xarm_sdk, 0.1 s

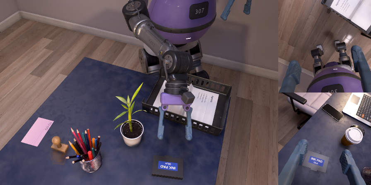R 789 -493 235, 64 -30 -71, -42 -91 0, 66. L 439 -32 343, 0 0 -100, 0 -100 0, 100. Camera 1072 -725 807, -62 26 -74, 39 92 0
right.set_servo_cartesian([788.6, -493.3, 234.7, -179.8, -44.9, -25.1])
right.set_gripper_position(564)
left.set_servo_cartesian([438.7, -32.3, 343.0, 179.9, -0.1, 0.0])
left.set_gripper_position(850)

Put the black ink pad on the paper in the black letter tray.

right.set_servo_cartesian([788.6, -493.1, 217.7, -179.6, -44.8, -25.3])
left.set_servo_cartesian([439.0, -31.8, 327.1, 180.0, -0.1, 0.0])
